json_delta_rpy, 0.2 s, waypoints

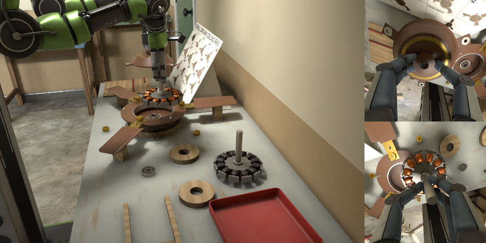R 452 -58 207, -1 -10 -100, -24 -97 9, 0, tips 0 -9 144, 12 12 147, -12 1 143. L 472 250 217, -1 4 -100, 20 -98 -4, 33, tips 0 25 145, 12 -24 147, -12 -25 146. Base. Camera 312 -995 526, 19 87 -45, 97 -23 -4

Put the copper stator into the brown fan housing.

{"right": {"position": {"x": -21.1, "y": 88.6, "z": -31.3}, "rotation": {"roll": 2.3, "pitch": 0.3, "yaw": 0.0}, "thumb": {"thumb_x": 0.0, "thumb_y": 25.7, "thumb_z": -16.2}, "index": {"index_x": 0.0, "index_y": -29.0, "index_z": -17.0}, "middle": {"middle_x": 0.0, "middle_y": -9.0, "middle_z": -5.0}}, "left": {"position": {"x": -0.8, "y": 0.0, "z": 1.2}, "rotation": {"roll": -0.1, "pitch": -0.2, "yaw": -0.8}, "grip": 0.15, "thumb": {"thumb_x": 0.0, "thumb_y": -29.9, "thumb_z": -12.9}, "index": {"index_x": 0.0, "index_y": 25.9, "index_z": -9.9}, "middle": {"middle_x": 0.0, "middle_y": 25.1, "middle_z": -10.0}}, "base": {"forward": 0.2, "left": 0.4, "turn_left": 0.0}}
